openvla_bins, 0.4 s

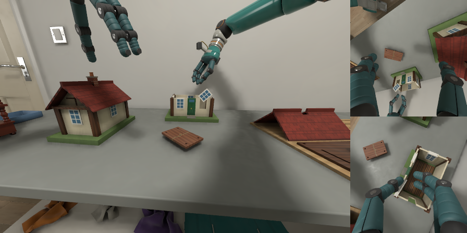R 106 -163 521, -44 89 9, -38 -27 88, 20, tips 0 -19 146, 12 18 147, -12 18 146. L -137 -130 234, 14 85 50, -82 -18 54, 126, tips 0 75 145, 12 -74 147, -12 -74 147. Base. Head -46 18. Camera 186, 0 -95 -31

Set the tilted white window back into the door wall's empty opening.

148 128 120 121 170 165 42 128 128 128 128 128 128 128 128 128 128 128 128 128 128 128 255 128 128 128 128 128 128 128 128 128 128 128 128 128 128
